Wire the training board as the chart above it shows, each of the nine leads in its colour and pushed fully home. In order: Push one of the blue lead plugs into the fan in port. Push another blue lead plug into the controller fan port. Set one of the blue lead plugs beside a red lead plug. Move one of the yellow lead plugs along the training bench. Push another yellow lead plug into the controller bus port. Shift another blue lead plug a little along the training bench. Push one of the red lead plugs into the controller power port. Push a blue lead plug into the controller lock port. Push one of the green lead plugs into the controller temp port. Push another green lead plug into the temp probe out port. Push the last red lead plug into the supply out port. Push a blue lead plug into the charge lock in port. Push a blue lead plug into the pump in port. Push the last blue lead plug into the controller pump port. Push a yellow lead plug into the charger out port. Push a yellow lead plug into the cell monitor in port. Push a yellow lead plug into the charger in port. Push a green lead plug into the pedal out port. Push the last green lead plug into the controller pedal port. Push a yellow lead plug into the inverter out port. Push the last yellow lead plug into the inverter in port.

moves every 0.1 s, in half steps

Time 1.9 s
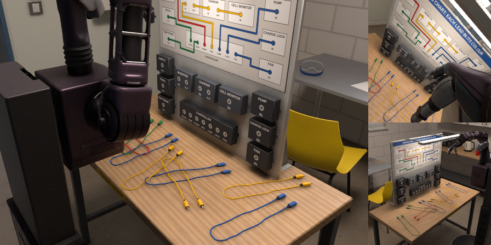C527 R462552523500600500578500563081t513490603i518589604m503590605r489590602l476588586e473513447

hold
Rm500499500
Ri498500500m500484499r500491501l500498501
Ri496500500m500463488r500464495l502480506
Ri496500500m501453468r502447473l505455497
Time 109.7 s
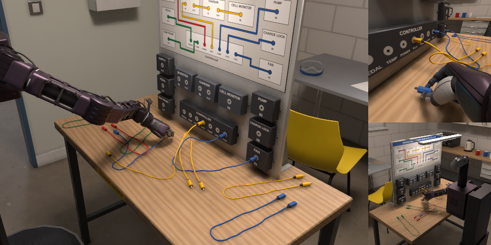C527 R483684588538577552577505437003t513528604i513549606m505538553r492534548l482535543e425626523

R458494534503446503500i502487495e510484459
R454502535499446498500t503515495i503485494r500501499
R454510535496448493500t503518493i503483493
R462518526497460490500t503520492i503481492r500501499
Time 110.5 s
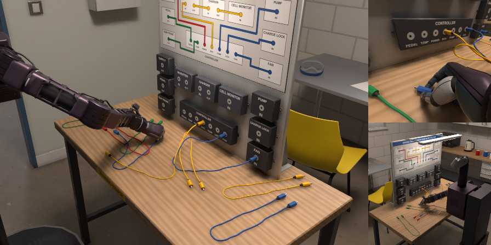C527 R472689596516577562597499475004t514527604i514549606m505538552r492536547l482535543e425627517

hold
hold
Rt501510497i501492497
Rt500504499i500497499
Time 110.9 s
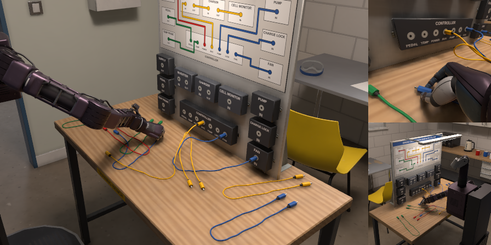C527 R472689596516577562597499475004t514527604i513549605m505538552r492536547l482535543e425627517

Rt500499500i500501500
Rt500497500i500503500
Rt500495500i500504500
Rt500492500i500509500m500500502r500498502l500500502
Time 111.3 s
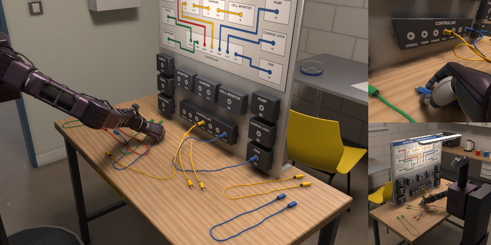C527 R472689596516577562597499475010t514523604i513553606m505538552r492536547l482535543e425627517

Rt499496500i499507500m500499506r500498505l500498504
Rm500499504r500499504l501497504
Rm500499506r500501504l500498504
Rm500500505r500500504l500500502
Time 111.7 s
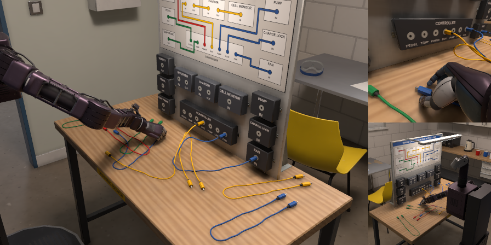C527 R472689596516577562597499475015t513520604i512559606m505536559r492534552l482533548e425627517

Ri500499500l500500502
Rm500500502r500499502
R497496499m500500501r500500501
R495476497m500500501r500500501l501500501
R492448496e514470479
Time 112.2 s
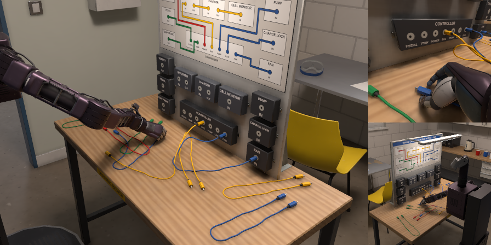C527 R472688596516577562597499475015t513520604i513559606m505536562r492534555l482533549e425626516

R487420493e520456469
R482402489e519450461
R476398478e516448449
R473402467501498502500e511448440
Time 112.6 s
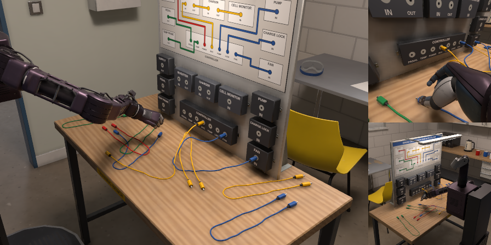C527 R469671593517577562597499475015t513520604i513559606m505536562r492534556l482533550e429617509

R471428440501492504500e500450418
R471458415502486508500
R474484397503484510500
R477500392501484510500
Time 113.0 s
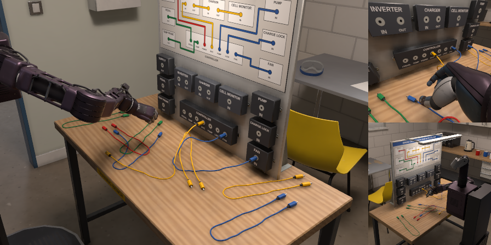C527 R464661578509577564598503482015t513520604i513559606m505536562r492534556l482533550e427608491

R479506391501482510500
R479508393501482510500
R481508391501482510500
R479510391501482510500
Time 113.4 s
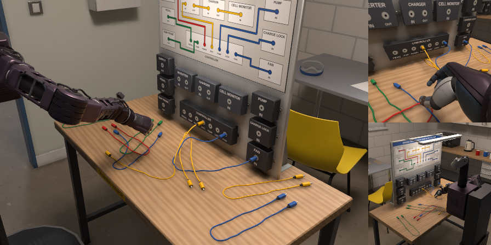C527 R460662557497576565599510493015t513520604i513559606m505536562r492534556l482533550e418600472

R479508391501482510500
R480508395499484511500
R483506413499486509500
R487506433500488506500
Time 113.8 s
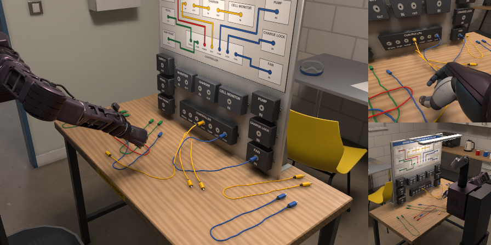C527 R456664537485576564598517504015t513520604i513559606m505536562r492534556l482533550e408591461

R489506445499490504500
R489504451499492504500
R489504459499494504500
R492504467499494503500
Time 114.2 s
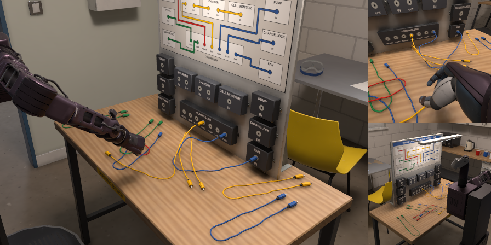C527 R454665526479575563598520509015t513520604i513559606m505536562r492534556l482533550e405586458

R495504470e492492494
R494502475499494503500e484504488
R492502475501494504500e481514485
R492498475501492504500
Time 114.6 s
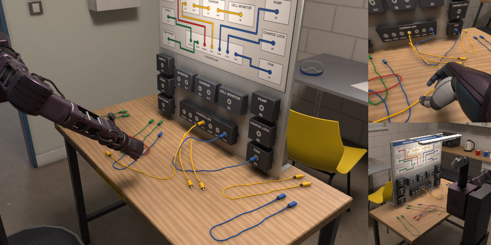C527 R453666520476575561597521512015t513520604i513559606m505536562r492534556l482533550e402585457

R492500475501494504500
R493500471499494504500
R490502453499492504500
R488504447499490504500
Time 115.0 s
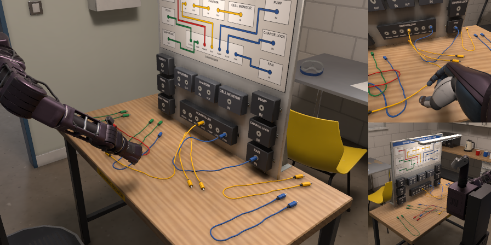C527 R452666513472575560596524516015t513520604i513559606m505536562r492534556l482533550e399586454

R491502465
hold
hold
hold
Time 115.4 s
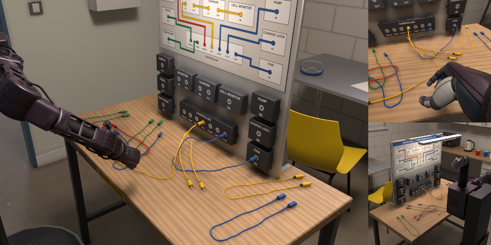C527 R451666508469574560595525519015t513520604i513559606m505536562r492534556l482533550e397587453

hold
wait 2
R501498504
hold
hold
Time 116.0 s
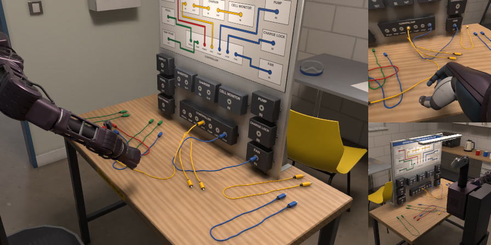C527 R451666508469574560595525519015t513520604i513559606m505536562r492534556l482533550e397587453

R499500503
hold
B500501502
B501505511
B503512525
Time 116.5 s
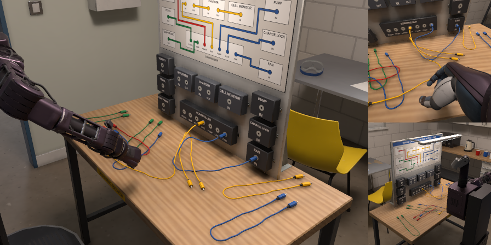C527 R451667512468574559595525521015t513520604i513559606m505536562r492534556l482533550e398587455

B505520539
B506526551
B507531561
B507534568
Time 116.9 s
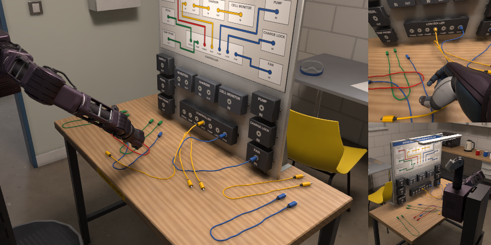C527 R449667545459574553590525536015t513520604i513559606m505536562r492534556l482533550e405587477

B507537573
B507536573
B507535571
B507533566
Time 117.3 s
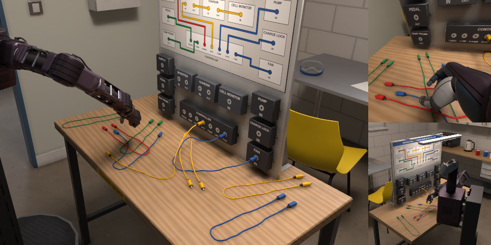C527 R438667586448574543580525554015t513520604i513559606m505536562r492534556l482533550e409587510

B506528557
B505522545
B504516531
B502509517
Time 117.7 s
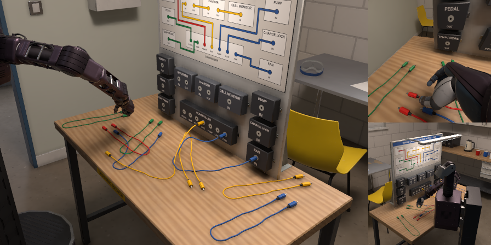C527 R427666609443574536573525563015t513520604i513559606m505536562r492534556l482533550e408587533

hold
hold
hold
hold
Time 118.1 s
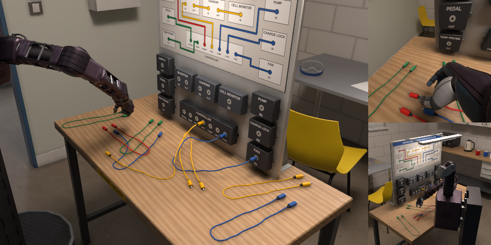C527 R427667609443574536573525564015t513520604i513559606m505536562r492534556l482533550e408587534

hold
hold
hold
hold
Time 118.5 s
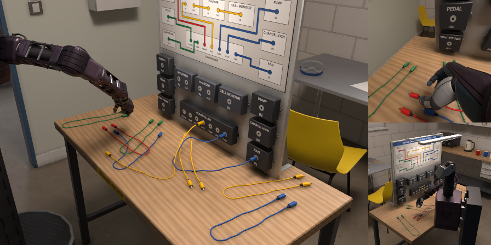C527 R427666609443574536573525564015t513520604i513559606m505536562r492534556l482533550e408587534

hold
hold
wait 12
R495526504506500492500
R492552502512500484500
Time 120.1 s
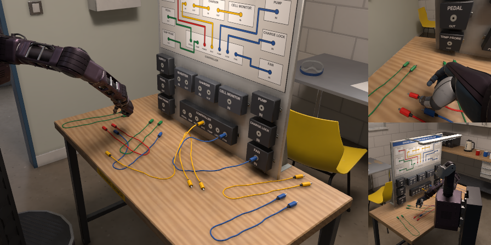C527 R427670609446575538574521564015t513520604i513559606m505536562r492534556l482533550e408588534

R491566505517500480500e482576483
R489560505516500483500
R488544508511498488500
hold
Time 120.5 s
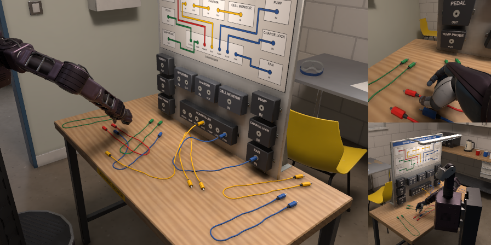C527 R426680610453576544575508566015t513520604i513559606m505536562r492534556l482533550e406601531

R498504501
hold
hold
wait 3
R499496503
